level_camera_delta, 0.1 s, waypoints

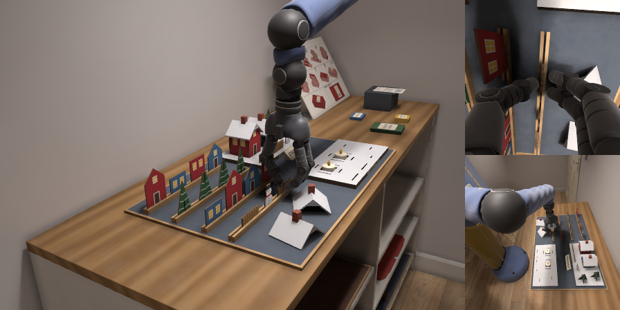R 112 461 997, -3 100 2, 84 4 -54, 14, tips 0 -18 176, 15 19 178, -15 18 178. Base. Camera 513, -1 37 93, 100 4 0

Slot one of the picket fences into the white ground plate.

R500507501500500500504t500498501i500500501m500501501 B500500500
